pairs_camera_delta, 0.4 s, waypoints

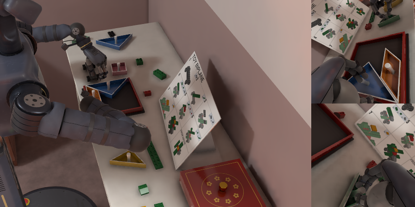R -162 111 1760, 0 75 66, 88 -32 36, 9, tips 15 34 125, 24 57 125, 6 58 125, -10 40 66, -22 39 60. L -270 -129 1960, 2 77 64, -82 -36 45, 35, tips 15 -22 124, 24 -72 125, 6 -72 125, -10 -39 64, -21 -39 59. Camera 1304, 1 -75 -67

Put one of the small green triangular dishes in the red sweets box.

R: position x=+1 y=-15 z=-14 grip=-9 thumb thumb_x=+2 thumb_y=+13 thumb_z=-5 index index_x=-2 index_y=-8 index_z=-2 middle middle_x=+0 middle_y=-7 middle_z=-3 ring ring_x=+0 ring_y=+0 ring_z=-5 little little_x=+1 little_y=+0 little_z=-5 | L: position x=+14 y=-67 z=+75 rotation rx=+0.3 ry=-20.7 rz=-16.7 grip=+1 thumb thumb_x=+0 thumb_y=+0 thumb_z=+0 index index_x=+0 index_y=+0 index_z=+0 middle middle_x=+0 middle_y=+0 middle_z=+0 ring ring_x=+0 ring_y=-1 ring_z=+1 little little_x=+0 little_y=+0 little_z=+0
